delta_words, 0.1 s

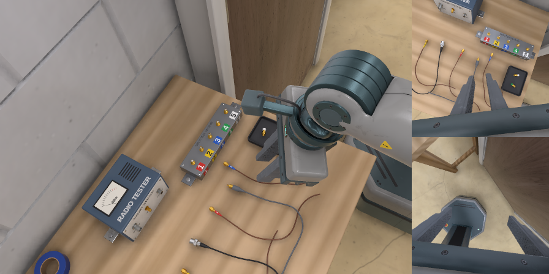R 237 472 675, 0 100 0, -24 0 97, 128. L 25 565 248, -32 94 11, 4 -10 99, 26. Camera 1562, -12 87 48, 99 14 0

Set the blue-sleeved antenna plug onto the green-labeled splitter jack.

R right 0 tipaway 0 L left 38 down 15 away 30 tipaway 3 cw 11 tipleft 14
